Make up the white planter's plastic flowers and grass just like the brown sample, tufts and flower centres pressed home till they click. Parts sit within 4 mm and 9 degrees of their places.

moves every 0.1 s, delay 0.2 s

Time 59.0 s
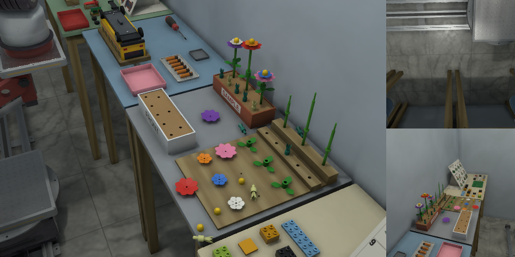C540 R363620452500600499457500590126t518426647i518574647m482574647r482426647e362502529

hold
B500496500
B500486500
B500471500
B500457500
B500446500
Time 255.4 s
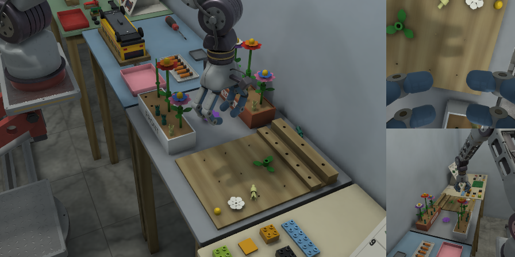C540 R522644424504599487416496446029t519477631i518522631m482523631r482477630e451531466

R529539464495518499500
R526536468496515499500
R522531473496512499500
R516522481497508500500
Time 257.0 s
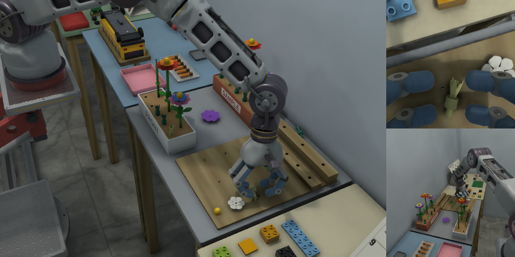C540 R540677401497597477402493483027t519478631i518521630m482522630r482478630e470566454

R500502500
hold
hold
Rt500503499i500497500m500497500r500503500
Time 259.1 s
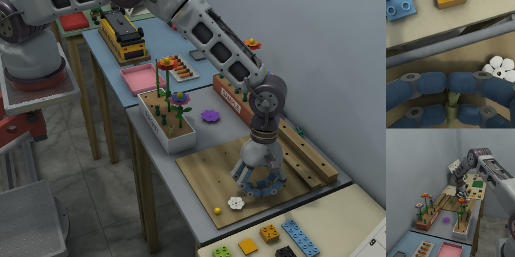C540 R540676401498597476402493483000t519490628i518505627m482513630r482488630e470566454

hold
hold
hold
R501499503500494500500
R502498507500486499500
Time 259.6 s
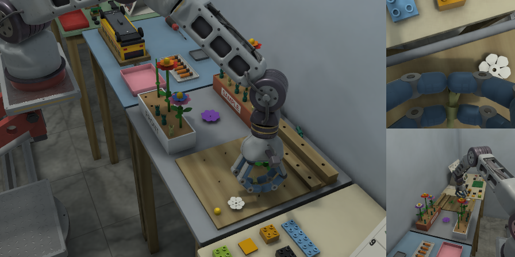C540 R540673401497597476402493483000t519490628i518505627m482513630r482488630e469564454

R503496513500476499500
R504496518500468499500
R504495524500461499500
R503495527501457499500
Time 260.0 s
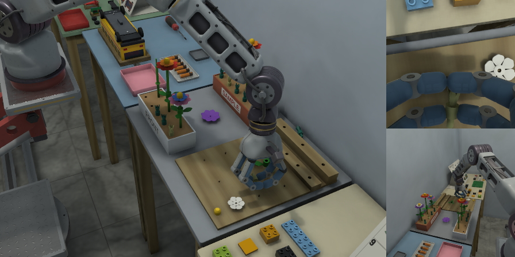C540 R541673404503597476407494464000t519490628i518505627m482513630r482488630e468560456

R501495529501456499500
R500496530501455499500
R498497532501455499500
R497498532502455500500
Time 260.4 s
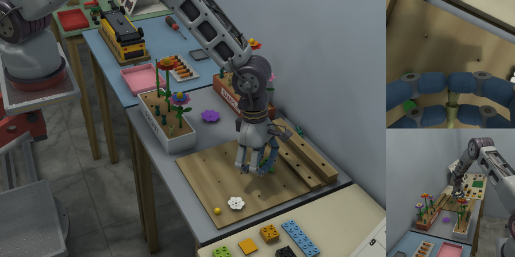C540 R543670415516597483443495418000t519490628i518505627m482513630r482488630e465552460

R495498533502455500500
R493499533502455500500
R490499533501455500500
R489500532501454500500
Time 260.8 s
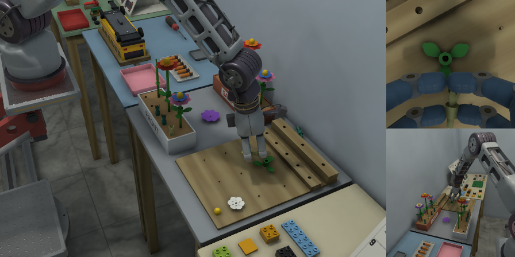C540 R542670430523597498505496400000t519490628i518505627m482513630r482488630e462546462

R486500531502454500500
R485501529502455500500
R484503528501455500500
R483506527501455501500
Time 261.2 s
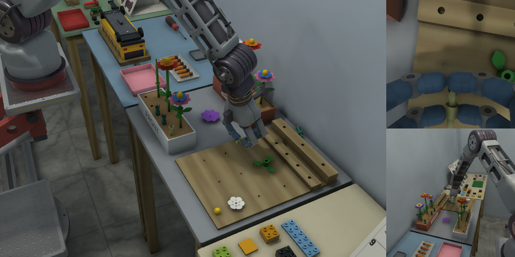C540 R537669444519597513565497424000t519490628i518505627m482513630r482488630e462544464

R481508525501455501500
R481510522501456501500
R482511519500459501500
R485511516500464501500
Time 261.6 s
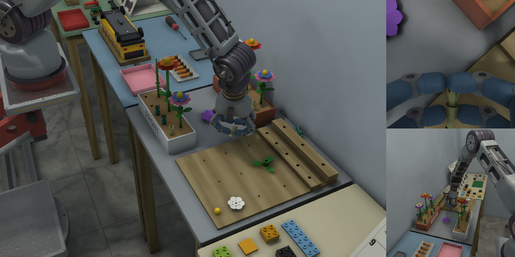C540 R528672457504597523599499488000t519490628i518505627m482513630r482488630e464545468

R489508511500473501500
R493505506500482500500
R496502503500491500500
hold
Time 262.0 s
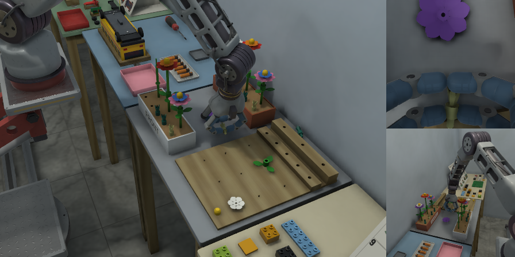C540 R522676462493597523595500531000t519490628i518505627m482513630r482488630e466546470

hold
hold
R500506500
R501511500
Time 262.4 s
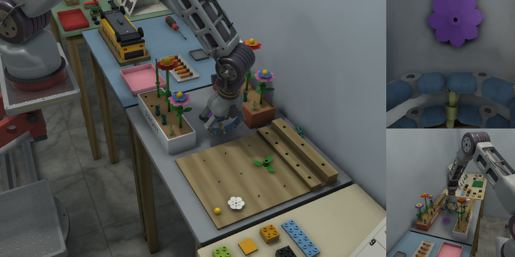C540 R521676463491597522592500539000t519490628i518505627m482513630r482488630e466546471

R501513500
R500512500501500500500
R500508500
hold
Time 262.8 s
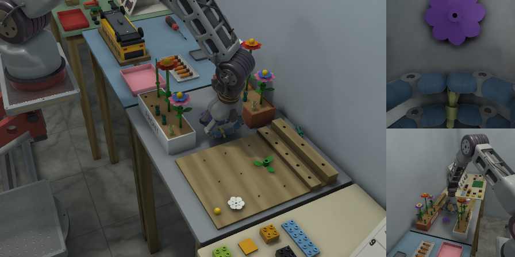C540 R522681463491597522592500539000t519490628i518505627m482513630r482488630e467548470

hold
hold
Rt500499500i500501500m500493496r500506496
Rt500496502i500506502m500498498r500501499
Rt500493502i500512503m500504499r500496500
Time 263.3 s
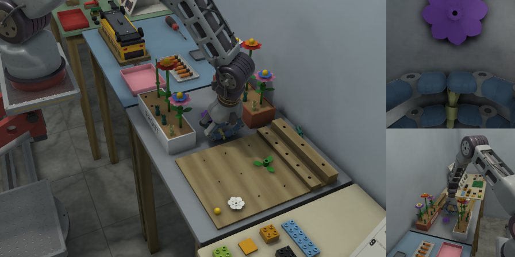C540 R522682463491597523592499539000t519490628i518505627m482513630r482488630e468550470

Rt500493502i500512503m500506500r500494501
Rm500506501r500494501
Rt500498501
Rm500501501r500498501
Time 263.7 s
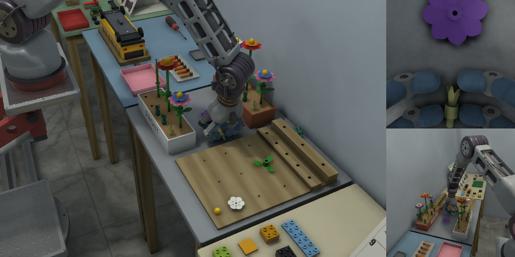C540 R522682463491597523592499539018t519482630i518517630m482518630r482483630e468550470

hold
hold
Rr500501500
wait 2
R500493500
R500485500
R500476499
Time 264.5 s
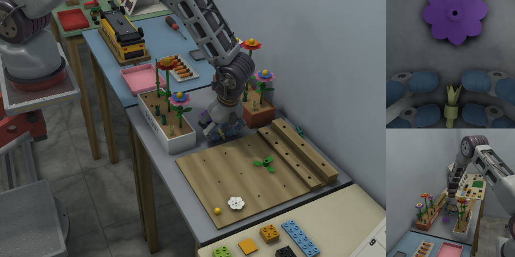C540 R522682463491597523592499539020t519482631i518518630m482519631r482482631e468550470

R501471498
R502466496
R502466495
R502472496
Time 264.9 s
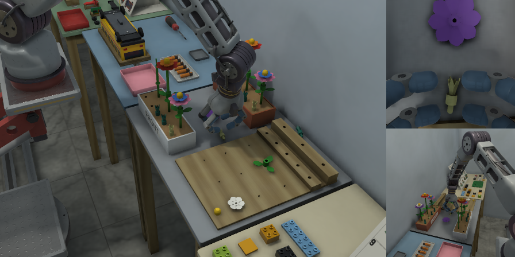C540 R522671463491597523592499539020t519482631i518518630m482519631r482482631e463542471

R502481497
R501491499
hold
R500500500
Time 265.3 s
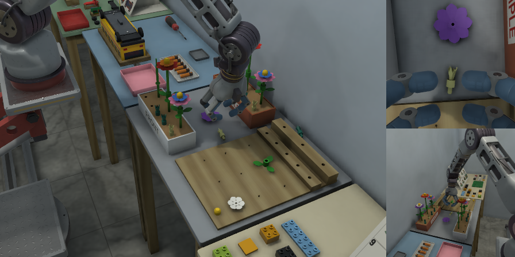C540 R523661461491597523592499539020t519482631i518518630m482519631r482482631e460539472

hold
R501499499t500498500i500502501m500501500r500498500
R507498497499500500500t500495500i500506501m500505500r500495500
R513497493498500499500t500492500i500509500m500508499r500491499
R517496491497500499500t500490501i500511500m500511500r500489500
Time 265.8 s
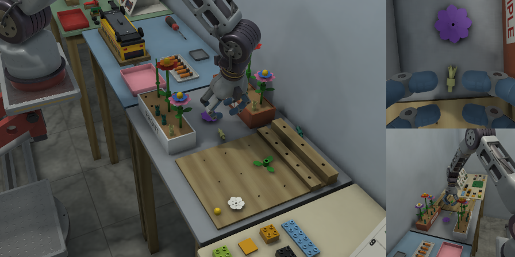C540 R523660461491597523592499539021t519481631i518518630m482519631r482482631e460539472

R519495490497500499500t500489503i500512503m500512503r500488503
R520496490497499499500t500489507i500512507m500512507r500488507
R521496489497499499500t500489510i500512511m500512511r500489510
R521497489497499499500t500489513i500511513m500511513r500492512
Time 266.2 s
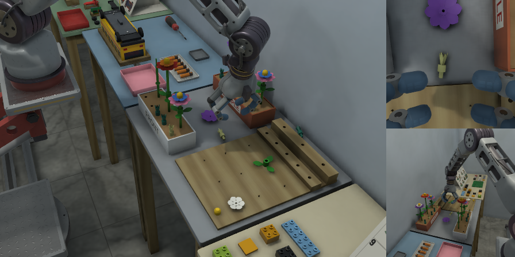C540 R530658457492598519592500539047t519468633i518531632m482531632r482469633e463542471

R521498489497500498500t500489509i500511509m500511509r500489509
R520498489497500498500t500489505i500510505m500510505r500489506
R521498489497499498500t500489501i500510501m500510501r500488502
R521499489497499498500t500489499i500511500m500511500r500488500
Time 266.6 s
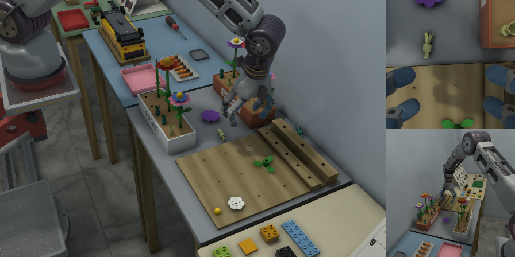C540 R538657452493599515592500540073t519456646i518545645m482545645r482457645e466546470

R521500489497500499500t500489500i500512500m500512500r500488500
R521501489497500499500t500489500i500512500m500512500r500488500
R521502490497499498500t500491500i500512500m500512500r500489500
R520503489497499498500t500489500i500511500m500511500r500489500
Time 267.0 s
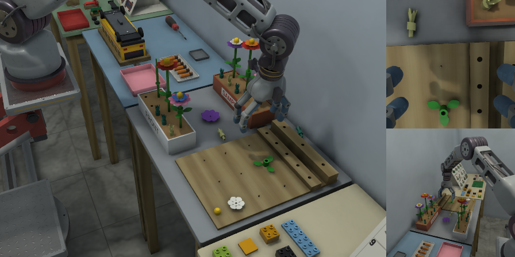C540 R547656447495599511591500541099t519442647i518557647m482557647r482442647e470553469

R520504489497500498500t500494501i500509500m500509500r500491500
R520506489497500498500t500494500
R520508490497500498500
R519511491497499499500
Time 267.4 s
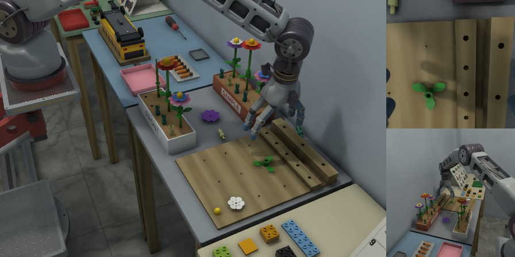C540 R556658443497600507591500541126t519429647i518572647m482572646r482428647e474561468

R518511491497499499500
R516510491497500499500
R514509492498500498500
R508506496
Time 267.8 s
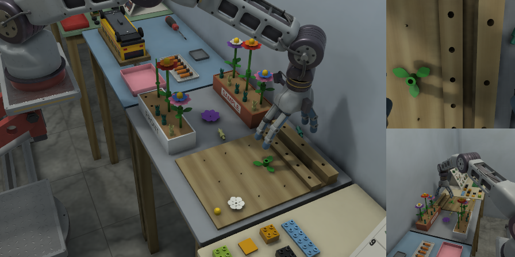C540 R564661439499600502591500542126t519426647i518574647m482574647r482426647e479572467

hold
hold
hold
R500509500
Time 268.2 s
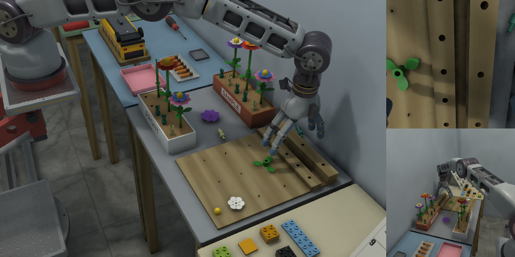C540 R567664436500600501591499542126t519426647i518574647m482574647r482426647e480579466

R501518499
R500525499
R499524499
R494518497
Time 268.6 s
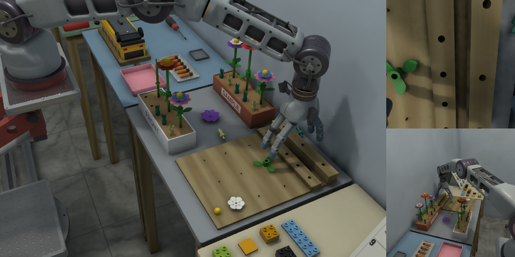C540 R567668436500600501591500542126t519426647i518574647m482574647r482426647e481581466

R489508494
R487501493
R487501494
R486500494
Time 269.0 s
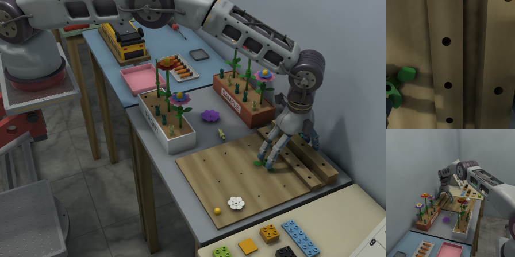C540 R565675435500600501591499542126t519426647i518575646m482575646r482426647e481581465

R486500494i500498501m500498501
R486500494i500497501
R487500494m500497501
R493498496
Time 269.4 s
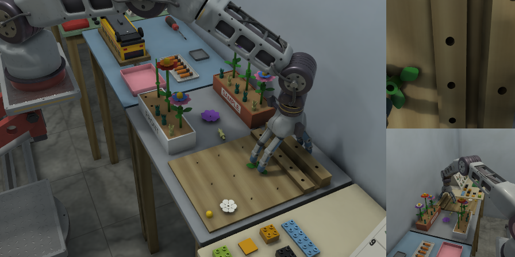C540 R559675432501600501591499542126t519426647i518576646m482576646r482426647e477573463

R499496500i500497501m500496501
R502490501
R502485501i500499501m500499501
R502489501i500501500m500501500
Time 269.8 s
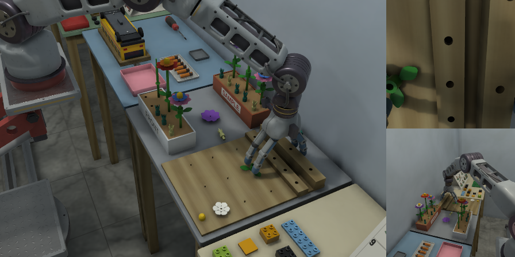C540 R557674431500600501591499542126t519426647i518573647m482573647r482426647e476571463

hold
R500500500
Rm500501500
R500498500499499500500
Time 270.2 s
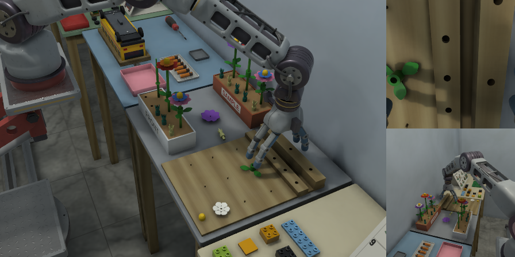C540 R557670431500600501591499542126t519426647i518573647m482573647r482426647e476570463

R502493505498495501500
R504487512496490501500
R509483522492481500500
R512481530489473500500
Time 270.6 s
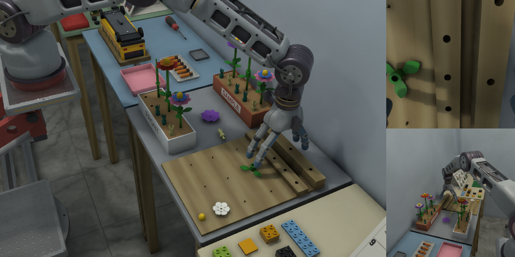C540 R558668433500600499588501547126t519426647i518574647m482574647r482426647e476568465

R515489535487469499500
R515499535487469498500
R513506528490476497500
R509507518494484497500
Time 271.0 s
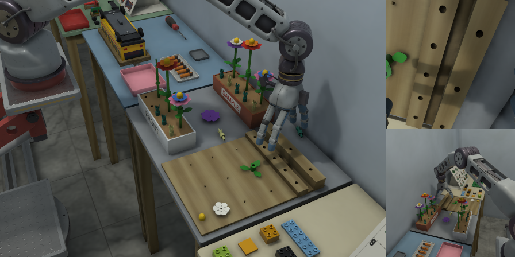C540 R563663445504598483564510576126t519426647i518574647m482574647r482426647e477561478

R504505508
R501502504499498500500
hold
R500500500
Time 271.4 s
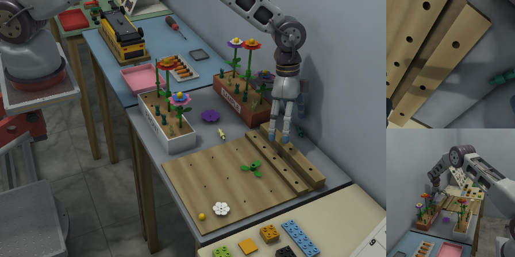C540 R567665451511597477548515586126t519426647i518574647m482574647r482426647e477560482

R500501499
R501507498
R502514497
R503519497
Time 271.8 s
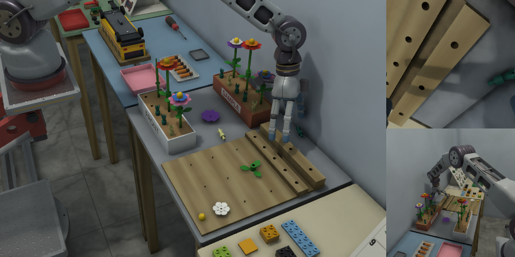C540 R567665451511597477548516586126t519426647i518574647m482574647r482426647e478561482

R503519497
R502515497
R501510498
R501507499
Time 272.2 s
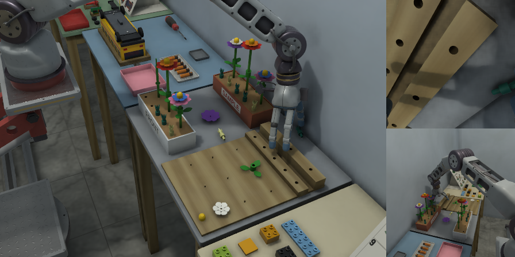C540 R568672450510597477548516586126t519426647i518574647m482574647r482426647e480565481

R501505499
R500504500
R499503500m500499500
Rm500498500
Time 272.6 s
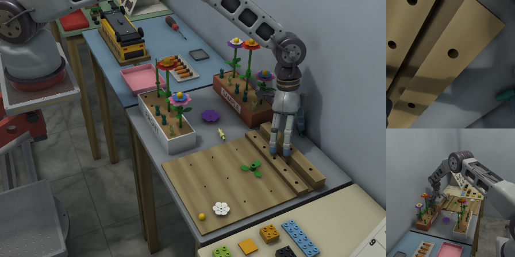C540 R568675449511597477548515586126t519426647i518574647m482575647r482426647e480568480

hold
hold
R500502496m500498501
R500502493
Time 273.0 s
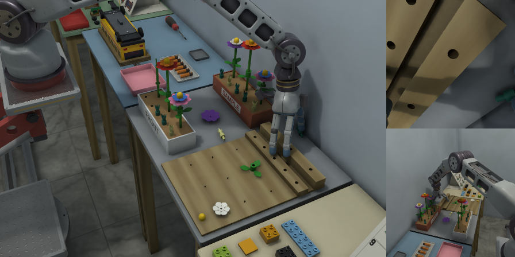C540 R568675449511597477548515586126t519426647i518574647m482575646r482426647e480567480

R500502490m500497502
R500501489m500494503
R500501489m500493503
R500502490
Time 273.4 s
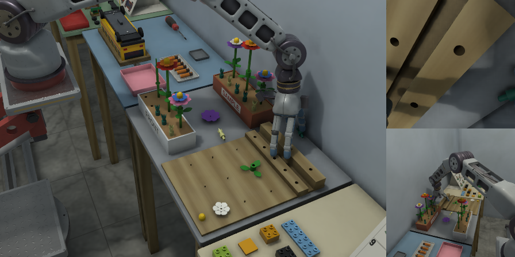C540 R568675447511597477548515586126t519426647i518574647m482578645r482426647e480568479

R500502490m500493503
R500502490
R500502489m500491503
R501500490m500499500
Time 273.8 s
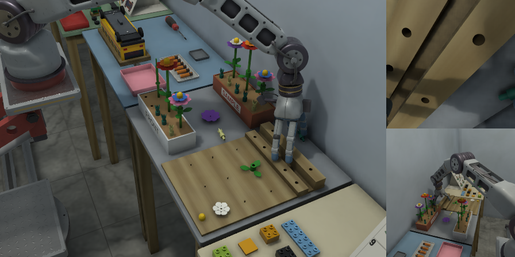C540 R569675443511597477548515586126t519426647i518574647m482578645r482426647e480570477

R501499490500500500500m500503499
R501500491
R501500491m500503499
R501500491
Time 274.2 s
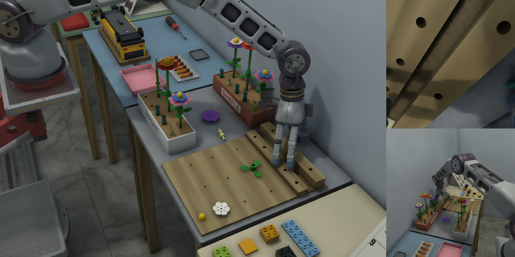C540 R569676439511597477548515586126t519426647i518574647m482571648r482426647e481571475

R501500491
R501500491
R501500490
R501500490
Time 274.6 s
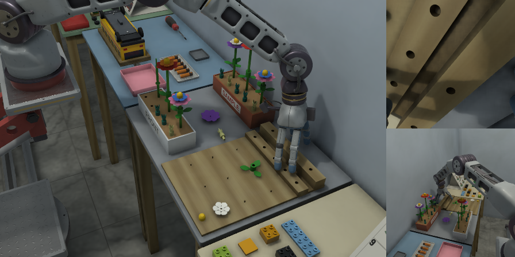C540 R569676435511597477548515586126t519426647i518574647m482574647r482426647e481573473

R501500491
R501500491
R500500491
R500500491
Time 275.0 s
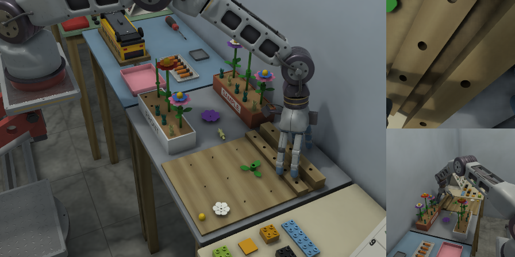C540 R569676431511597477548515586126t519426647i518574647m482574647r482426647e481575470

R501500490
R501500490
R501498493
R501495496
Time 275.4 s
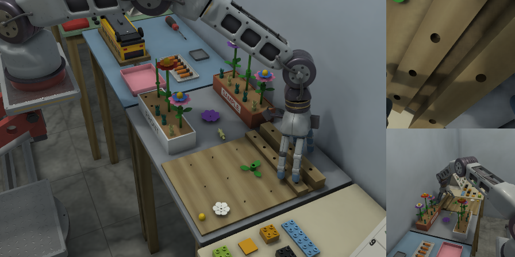C540 R570676426511597477548515586126t519426647i518574647m482574647r482426647e480577468

R500489499
R499483501
R499480503
R499482503
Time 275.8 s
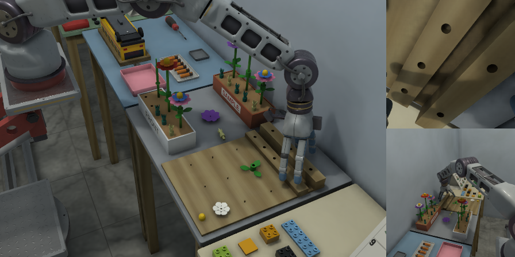C540 R570672425511597477548515586126t519426647i518574647m482574647r482426647e480575468

R499488502
hold
hold
hold
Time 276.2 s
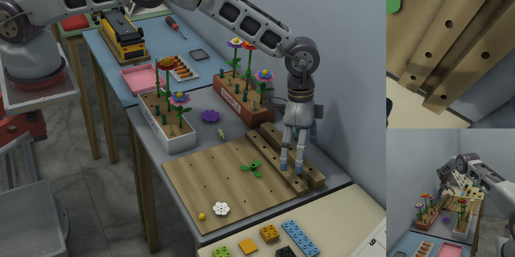C540 R569666426511597477548515586126t519426647i518574647m482574647r482426647e479571468

R498500504501507501500
R495501510502516503500
R493501519504528506500
R492502525506537507500
